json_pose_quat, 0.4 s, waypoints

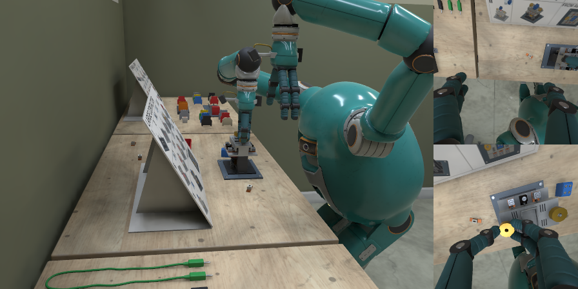R 402 93 127, 0 -1 -100, -22 -98 1, 15, tips 0 -17 144, 12 16 147, -12 14 147. L 374 315 275, 0 0 -100, 0 -100 0, 126, tips 0 75 145, 12 -74 147, -12 -74 147. Base. Camera 639 1083 443, -15 -94 -32, -99 14 3
{"right": {"position": [0.402, 0.093, 0.127], "rotation": [0.005, 0.994, -0.112, 0.001], "gripper": 0.015, "thumb": [0.000, -0.017, 0.144], "index": [0.012, 0.016, 0.147], "middle": [-0.012, 0.014, 0.147]}, "left": {"position": [0.374, 0.315, 0.275], "rotation": [0.001, -1.000, -0.001, 0.000], "gripper": 0.126, "thumb": [0.000, 0.075, 0.145], "index": [0.012, -0.074, 0.147], "middle": [-0.012, -0.074, 0.147]}, "base": [0.000, 0.000, 0.000]}

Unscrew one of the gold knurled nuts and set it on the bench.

{"right": {"position": [0.399, 0.085, 0.148], "rotation": [0.005, 0.987, -0.160, 0.001], "gripper": 0.000, "thumb": [0.000, 0.003, 0.135], "index": [0.012, -0.003, 0.139], "middle": [-0.012, -0.003, 0.139]}}
